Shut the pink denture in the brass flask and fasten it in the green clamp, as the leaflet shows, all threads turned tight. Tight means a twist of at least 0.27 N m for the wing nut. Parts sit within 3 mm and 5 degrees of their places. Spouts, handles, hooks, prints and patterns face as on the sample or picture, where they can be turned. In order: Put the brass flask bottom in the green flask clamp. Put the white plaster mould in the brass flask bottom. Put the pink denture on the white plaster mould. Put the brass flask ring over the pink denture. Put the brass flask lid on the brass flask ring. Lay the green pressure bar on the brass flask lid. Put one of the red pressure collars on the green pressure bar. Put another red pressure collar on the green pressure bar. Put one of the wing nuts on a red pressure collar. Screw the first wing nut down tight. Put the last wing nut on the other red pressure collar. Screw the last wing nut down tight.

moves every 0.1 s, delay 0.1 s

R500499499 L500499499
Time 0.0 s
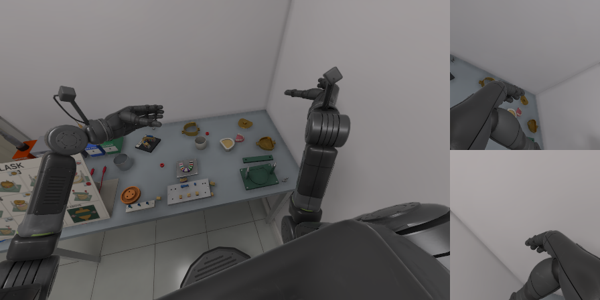C552 R559572367469528591594492534096t515488623i521606624m504606625r487607622l472604602e550631277 L446586351596518521525473407096t515512623i521394624m504394625r487393622l472396602e394610250 E481551

B501503501
B505512504
B510524508
B515536512
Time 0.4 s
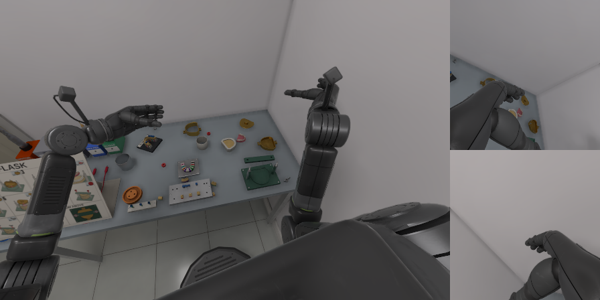C552 R558573367469528591594492534096t515488623i521606624m504606625r487607622l472604602e549631277 L445585351596519521525473407096t515512623i521394624m504394625r487393622l472396602e393610251 E481551

B519545515
B522552517
B523556518
B524558519
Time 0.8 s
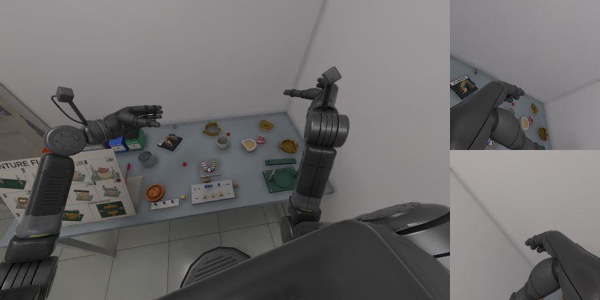C552 R558572367469528591594492534096t515488623i521606624m504606625r487607622l472604602e553631276 L445586351596518521525473407096t515512623i521394624m504394625r487393622l472396602e397610250 E481551

B523557519
B522553518
B519547516
B516538513
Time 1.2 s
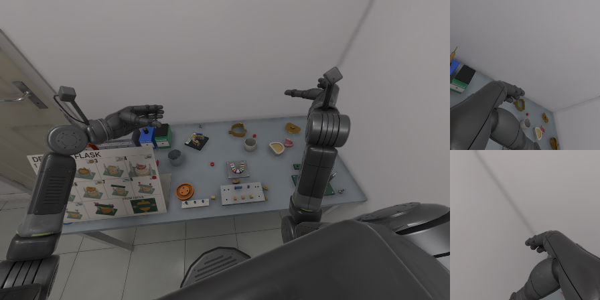C552 R559572367470529591594491534096t515488623i521606624m504606625r487607622l472604602e554631276 L446586351596518521525473407096t515512623i521394624m504394625r487393622l472396602e398610251 E481551

B512528509
B507517505
hold
hold
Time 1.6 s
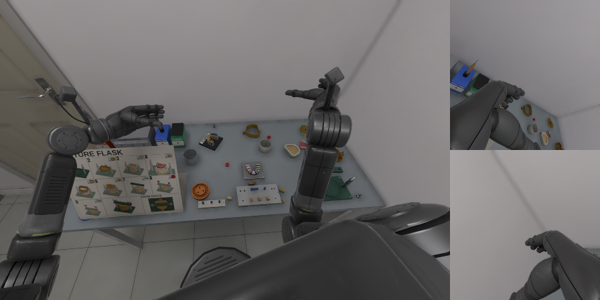C552 R560572367470529591594491534096t515488623i521606624m504606625r487607622l472604602e553631277 L447586351596518520525473407096t515512623i521394624m504394625r487393622l472396602e396610250 E481551

hold
hold
hold
hold
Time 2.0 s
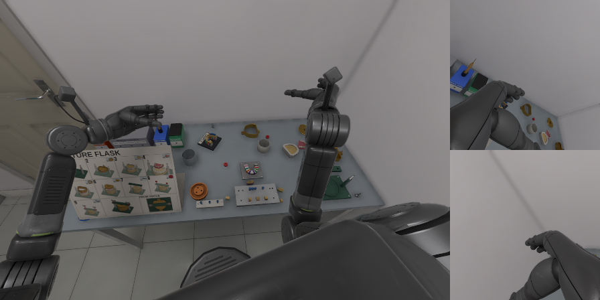C552 R558573367469528591594492534096t515488623i521606624m504606625r487607622l472604602e549631277 L445586351596518521525473407096t515512623i521394624m504394625r487393622l472396602e393610250 E481551

hold
hold
hold
hold
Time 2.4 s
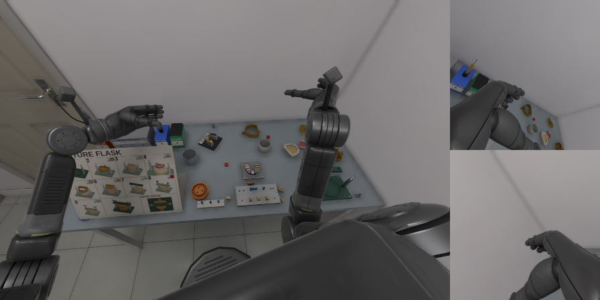C552 R559572367469529591594492534096t515488623i521606624m504606625r487607622l472604602e550631277 L445586351596518521525473407096t515512623i521394624m504394625r487393622l472396602e394610250 E481551

Rr500497501
Ri501500500m501500500r500476499l501488505
Ri502500500m502500500r501442481l505457504
Ri502500500r502441455l507438480
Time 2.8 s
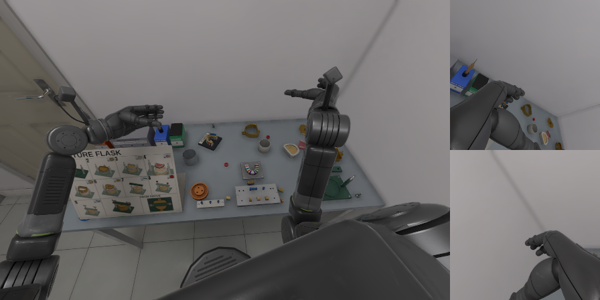C552 R559572367469529591594492534096t515488623i522605624m505606625r487589622l473596606e550631277 L445586351596518521525473407096t515512623i521394624m504394625r487393622l472396602e394610250 E481551

Rr503464451l505452456
Rl503480459
hold
Rr500500497l500501492
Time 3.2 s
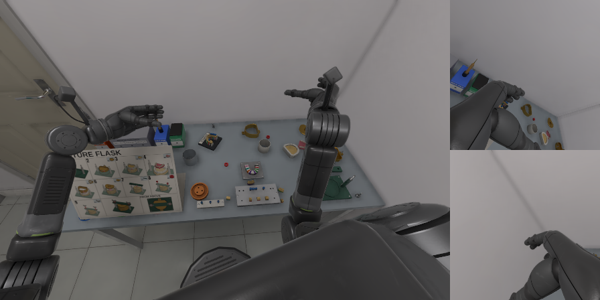C552 R559572367469529591594492534096t515488623i523606624m506606625r490539571l479538565e550631277 L445586351596518521525473407096t515512623i521394624m504394625r487393622l472396602e394610250 E481551

Rr500500498
Rr500500498 L499497499501500502500
Rr500500498 L498494497502501505500
L497490495504502510500e485486501
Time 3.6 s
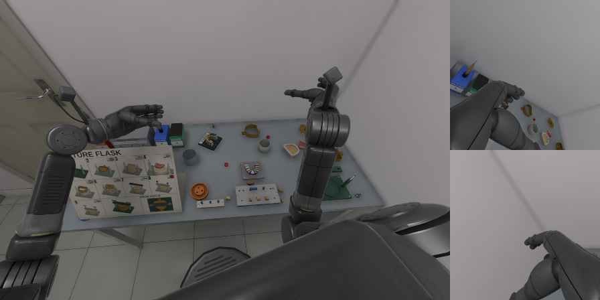C552 R559572367469529591594492534096t515488623i523606624m506606625r490539568l478539560e550631277 L445585351596520521525474407096t515512623i521394624m504394625r487393622l472396602e394610250 E481551

L494487493505503515500e477477501
Rr500501499 L491484491506503520500e471469500
L486482489507503523500e468463498
Rr500501499 L481481486508503527500e465457494
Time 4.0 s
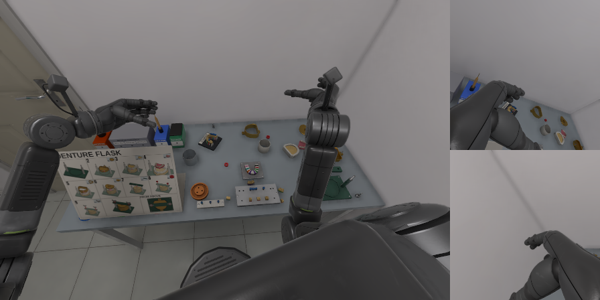C552 R559573367469528591594492534096t515488623i523606624m506606625r490540567l478539560e550631277 L442581348590539519526487404096t515512623i521394624m504394625r487393622l472396602e386602251 E481551

L476481483508503530500e464452489
L469481479507502532500e464447482
L462481476506500532500e467444475
L456482472505499532500e471443467
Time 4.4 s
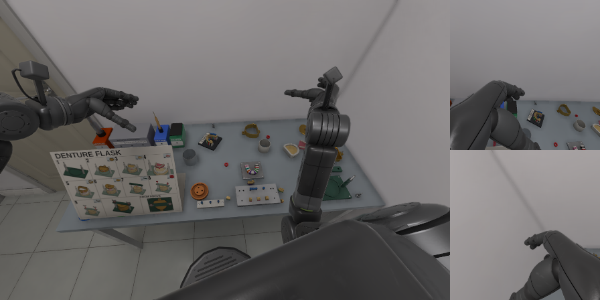C552 R559572367469529591594492534096t515488623i523606624m506606625r490540566l478539560e550631277 L431575342568570523524508403096t515512623i521394624m504394625r487393622l472396602e372583247 E481551

L452482468504497531500e476447459
L448483465503495530500e481452452
L447483461502494527500e488459449
L448485458501493524500e493466445
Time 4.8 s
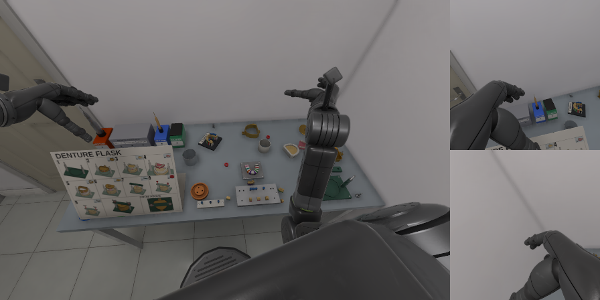C552 R559572367469528591594492534096t515488623i523606624m506606625r490540566l478539560e550631277 L409569330532590530522524405096t515512623i521394624m504394625r487393622l472396602e361562231 E481551

L452486457500492520500e500473445
L457490458500492517500e504484447
L462492460500492514500e507492451
L469495463500492510500e508498456
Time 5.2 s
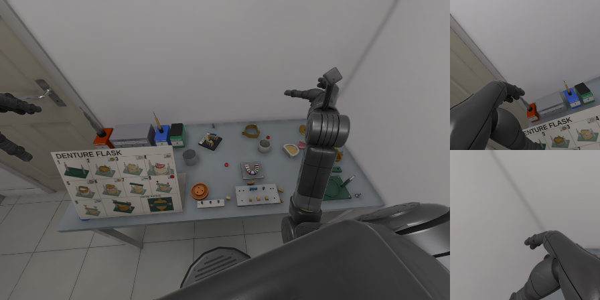C552 R559572368469528591594492534096t515488623i523606624m506606625r490540566l478539560e550631277 L389565313503594533525531408096t515512623i521394624m504394625r487393622l472396602e360551209 E481551

L476496467500493507500
L483499473499495506500
L488500480499496504500
Re501500500 L493500488e505505487
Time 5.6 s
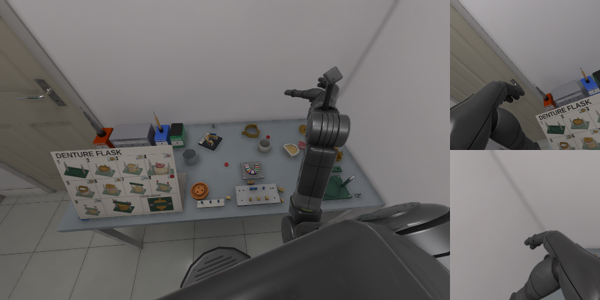C552 R559572368469528591594492534096t515488623i523606624m506606625r490540566l478539560e550631278 L379564300491594533530534411096t515512623i521394624m504394625r487393622l472396602e363550194 E481551

L496499494500499501500
hold
hold
hold
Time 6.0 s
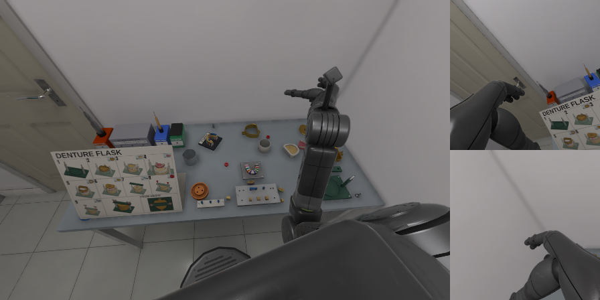C552 R559572368469528591594492534096t515488623i523606624m506606625r490540566l478539560e551631278 L377564298489594533531534411096t515512623i521394624m504394625r487393622l472396602e365552189 E481551

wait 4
L502499502
hold
hold
hold
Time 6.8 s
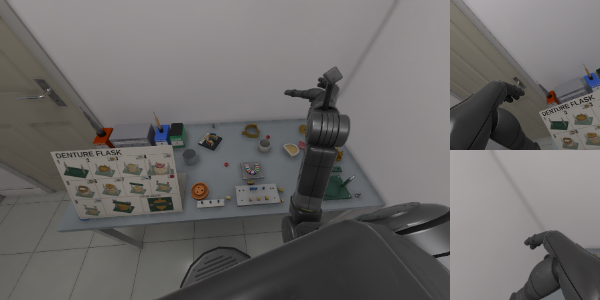C552 R559572368469528591594492534096t515488623i523606624m506606625r490540566l478539560e551631278 L377564298489594532531534411096t515512623i521394624m504394625r487393622l472396602e365551190 E481551

R500500501
R497497502501499500500
R491491504502496500500
R483484507503492499500e508495513
R474478509505489499500e514493519
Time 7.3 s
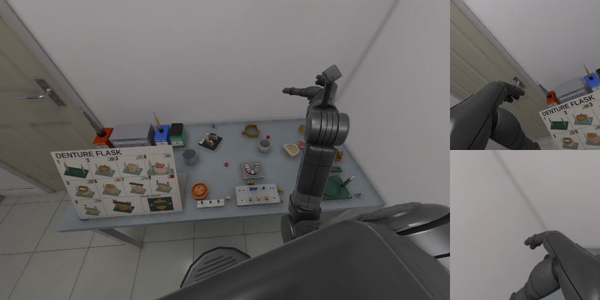C552 R556570368466527590592491537096t515488623i523606624m506606625r490540566l478539560e550630279 L377564298489594533531534411096t515512623i521394624m504394625r487393622l472396602e365551190 E481551

R466472509506486498500e517490523
R458467507507482497500e519486528
R451464504507479496500e523481532
R445466499506477494500e527477535 L501499500
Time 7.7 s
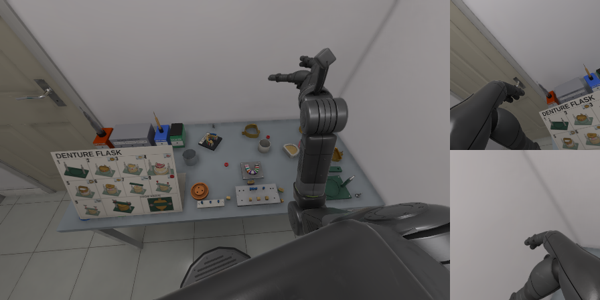C552 R540558371449521583582484555096t515488623i523606624m506606625r490540566l478539560e556626288 L377564298489594533531534411096t515512623i521394624m504394625r487393622l472396602e365551190 E481551

R442469494505476492500e530472537
R442474490503475489500e533466537
R445482486501476486500e536459535
R450492484498477484500e539454531
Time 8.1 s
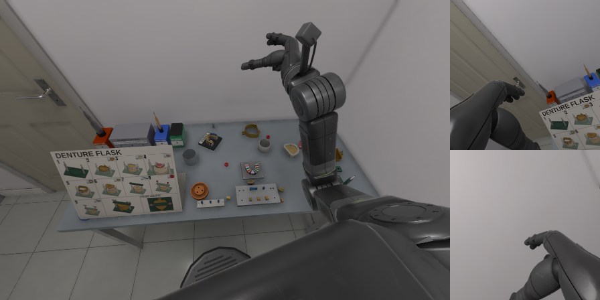C552 R516547368428525564558471576096t515488623i523606624m506606625r490540566l478539560e568615302 L377564298489594532531534411096t515512623i521394624m504394625r487393622l472396602e365552190 E481551

R459504483495479482500e541449527
R469512483494482478500e543444522
R481512485498485473500e541441517
R492508488505486468500e539439510
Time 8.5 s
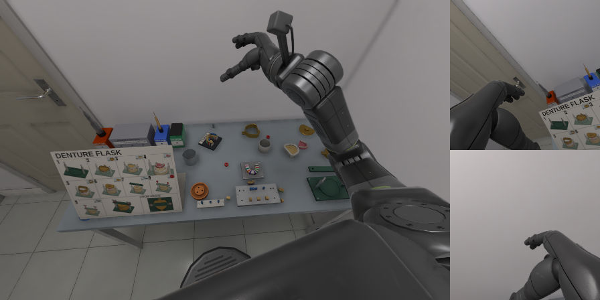C552 R500550361423549542527465590096t515488623i523606624m506606625r490540566l478539560e583596313 L377564298489594532531534411096t515512623i521394624m504394625r487393622l472396602e365552190 E481551

R502506492509488466500e536441504
R512507497509490467500e535444496
R522508501507493469500e536447488
R531509503505495472500e536454480
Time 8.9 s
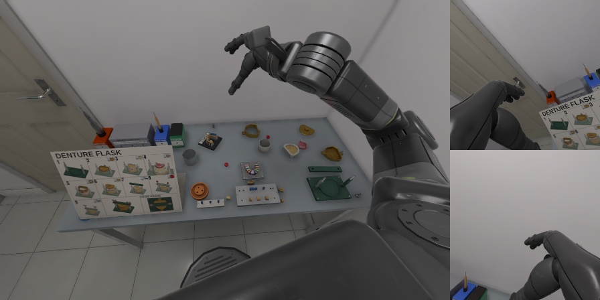C552 R502554358446575539494451587096t515488623i523606624m506606625r490540566l478539560e597573315 L377564298489594532531534411096t515512623i521394624m504394625r487393622l472396602e365551190 E481551

R538509504503497475500e532460475
R542509504501498478500e530467471
R543507503499500482500e529474469
R543507502498501486500e524480466
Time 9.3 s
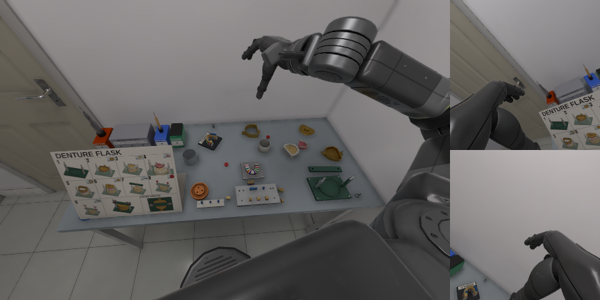C552 R518558359472587540474453585096t515488623i523606624m506606625r490540566l478539560e610556306 L377564298489594532531534411096t515512623i521394624m504394625r487393622l472396602e364551190 E481551

R542507501497501489500e521486465
R540507499497501492500e519493467
R535506498497501494500e515498471
R530506497497501496500
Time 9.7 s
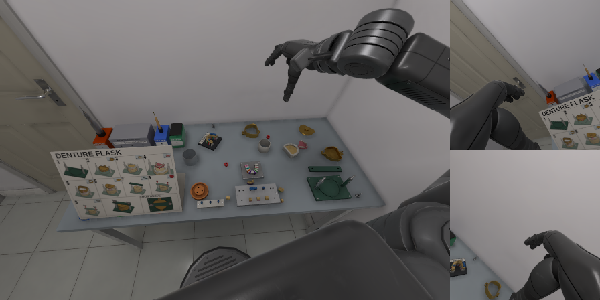C552 R535561359485592537469461587096t515488623i523606624m506606625r490540566l478539560e619550293 L377564298489594532531534411096t515512623i521394624m504394625r487393622l472396602e364552190 E481551

R525505497497501498500
R520505497497501499500
R515504498
R510503499e504503491
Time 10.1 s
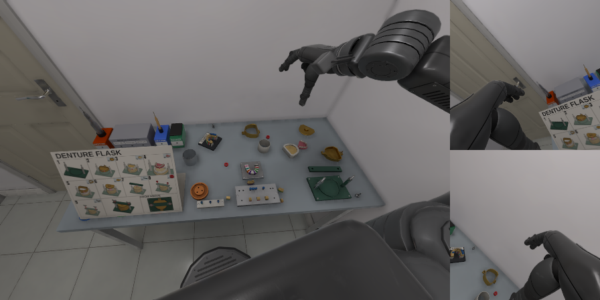C552 R545564357488594533469465588096t515488623i523606624m506606625r490540566l478539560e623550283 L377564298489594533531534411096t515512623i521394624m504394625r487393622l472396602e364551190 E481551

R505501500499500500500e502503496
Re501502500
R500499501
hold
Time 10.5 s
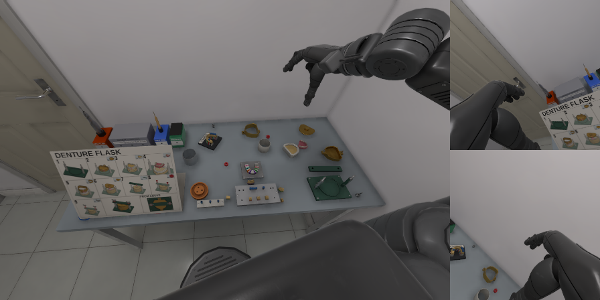C552 R547563357488594532469466589096t515488623i523606624m506606625r490540566l478539560e624550281 L377563298489594532531534411096t515512623i521394624m504394625r487393622l472396602e364551190 E481551

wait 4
R499499501
hold
hold
hold
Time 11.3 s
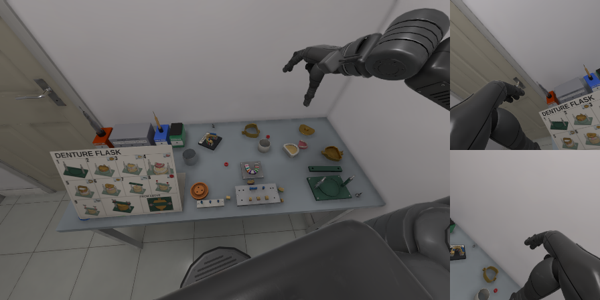C552 R547563357488594532469466589096t515488623i523606624m506606625r490540566l478539560e624550281 L377563298489594532531534411096t515512623i521394624m504394625r487393622l472396602e364551190 E481551

R500500501 L500500501
R500502501 L500502501
R500507501e500506500 L500507501e500505500
R500512501e500511500 L499512501e500511500
R500517501e500516500 L499517500e501515500
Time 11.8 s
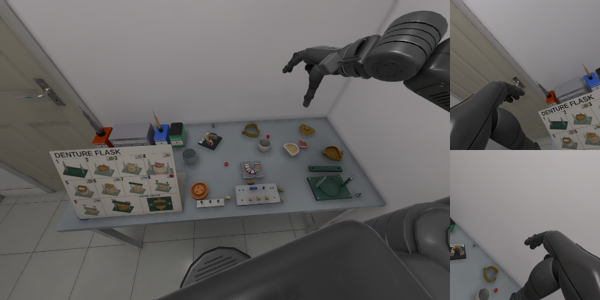C552 R547564357488594532469466589096t515488623i523606624m506606625r490540566l478539560e625550280 L377564298489594532531534411096t515512623i521394624m504394625r487393622l472396602e364551190 E481551

R500521500e500516499 L499520500e501515498
R499520500e500515499 L500521501e501514498
R499516501e500513500 L500516501e501512500
R500513501e499512501 L500513501e501511501
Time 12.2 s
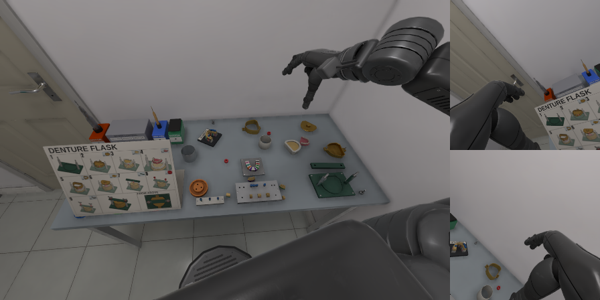C552 R547566357488594533469465589096t515488623i523606624m506606625r490540566l478539560e625550280 L377566298489594533531534411096t515512623i521394624m504394625r487393622l472396602e365551189 E481551

R500513501e499513501 L500513501e501511501
R500513501e499513501 L500513501e501511501
R500512501e499513502 L499512501e500511501
R500512501e499513502 L499512501e501511501
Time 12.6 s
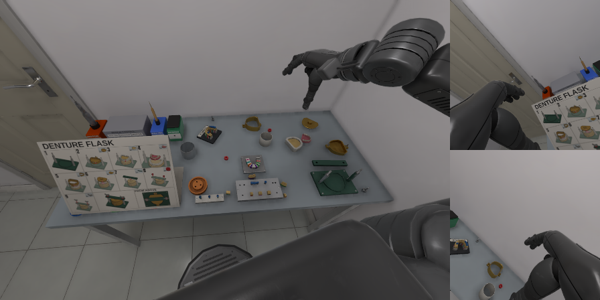C552 R547566356489594532469466589096t515488623i523606624m506606625r490540566l478539560e625550279 L378566297489594532531534411096t515512623i521394624m504394625r487393622l472396602e365550188 E481551

R500512501e499513502 L499512501e500511501
R499512502e499513502 L500511501e500511501
R499511502e499512502 L500511501e500511502
R500511501e499512502 L500512501499500500500e500510501
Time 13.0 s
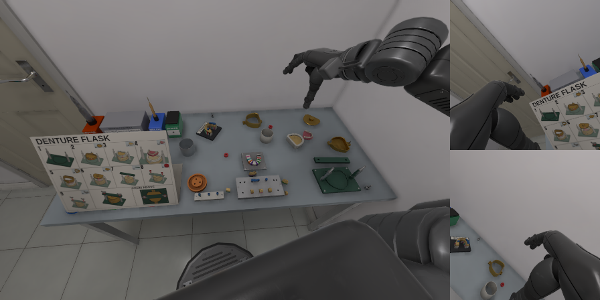C553 R547566355488594532469466589096t515488623i523606624m506606625r490540566l478539560e625551278 L378566296489594532531534411096t515512623i521394624m504394625r487393622l472396602e365550187 E481551

R500512501499500499500e499512501 L499512502e501509501
R500512501e499512501 L499512502e501510500
R499512501e499511501 L499512501e501512499
R499512501e500511498 L500512501e501512499
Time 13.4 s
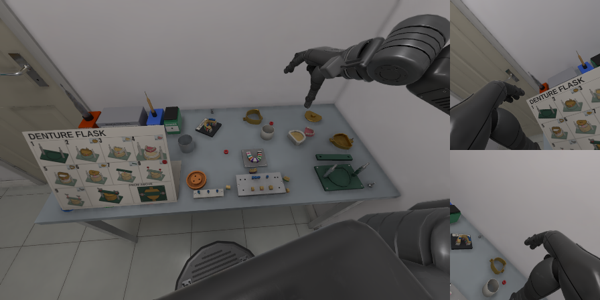C553 R548566354489594532469466589096t515488623i523606624m506606625r490540566l478539560e626551278 L378566295489594532531534411096t515512623i521394624m504394625r487393622l472396602e366549186 E481551

R500512501e500510498 L500512501e501512499
R500512501e500509497 L500512501e501512500
R499514502e500507496 L499514501e501512499
R499514502e500505496 L499514502e501512500
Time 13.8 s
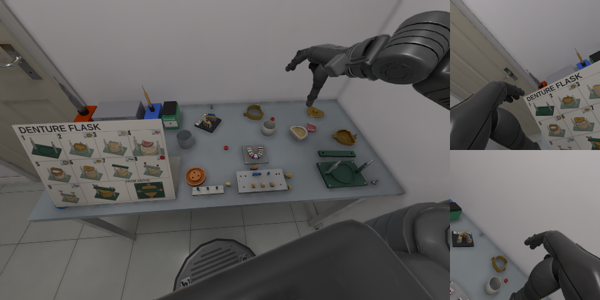C554 R549565352489594532469466589096t515488623i523606624m506606625r490540566l478539560e626549275 L379565293489594532531534411096t515512623i521394624m504394625r487393622l472396602e366548184 E481551

R499517501e500508496 L500517502e501513500
R499519501e500515497 L500519501e501517500
R499522501e500519498 L500522501e501520499
R500522502e500518498 L499521501e502518499
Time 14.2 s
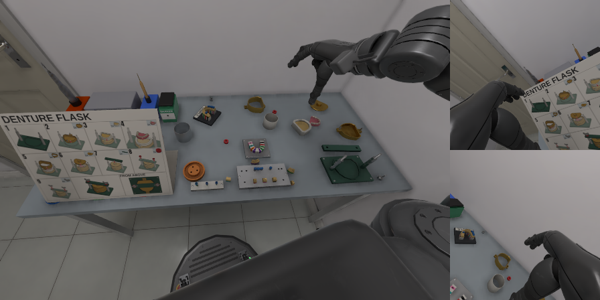C556 R549564349489594532469466589096t515488623i523606624m506606625r490540566l478539560e627544271 L380564290489594532531534411096t515512623i521394624m504394625r487393622l472396602e368545181 E481551

R500519502e500515497 L499519502e502515499
R500519501e499516498 L499520501e502517499
R500520501e499516497 L500521501e502517499
R499520501e499515496 L500520501e503515498
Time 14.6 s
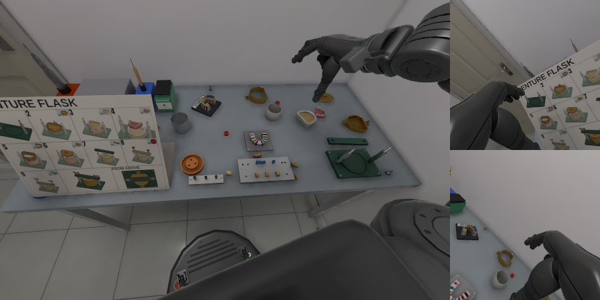C558 R551563345489594532469466589096t515488623i523606624m506606625r490540566l478539560e629542266 L381564286489594532531534411096t515512623i521394624m504394625r487393622l472396602e370543176 E481551

R499522501e498515496 L500521501e503515499
R500522501e498516495 L500521501e504516499
R500521501e498516494 L500521501e505516498
R500522500e497515493 L500523500e506516497
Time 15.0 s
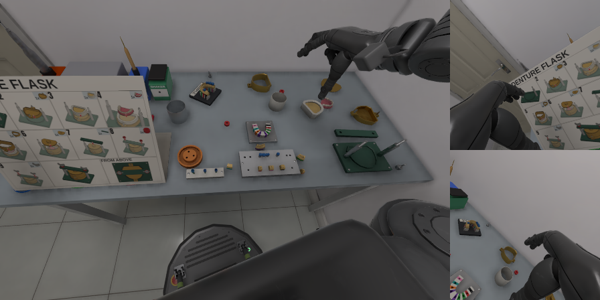C560 R553562340489594532469467589096t515488623i523606624m506606625r490540566l478539560e630537259 L383561281489594532531534411096t515512623i521394624m504394625r487393622l472396602e373539170 E481551

R500521500e497514493 L499521500e507515497
R500520500e496512492 L499519500e508513496
R500516500e495512491 L500516500e509512497
R500512500e495511491 L501512500e509511497
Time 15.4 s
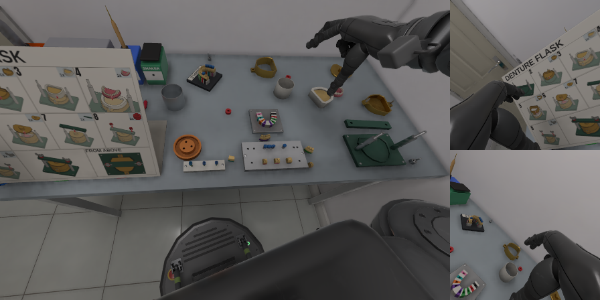C563 R555558333490594532470466589096t515488623i523606624m506606625r490540566l478539560e631531249 L385558275489594532530534411096t515512623i521394624m504394625r487393622l472396602e378533162 E481551

R500507500e496506492 L500508499e508505496
R500502499501500501500e498499493 L500502499501500500500e507500496
Re499497495 Le503496497
hold
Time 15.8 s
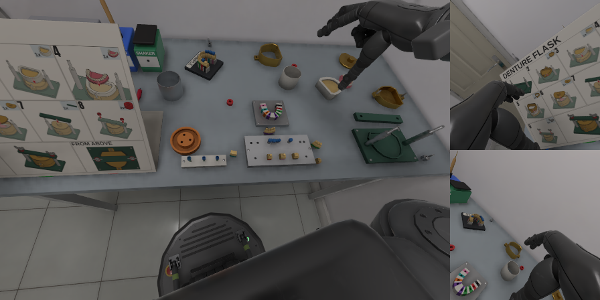C565 R557554329489594533470465589096t515488623i523606624m506606625r490540566l478539560e630527241 L387554271489594533530535411096t515512623i521394624m504394625r487393622l472396602e382529157 E481551

hold
hold
hold
E493499
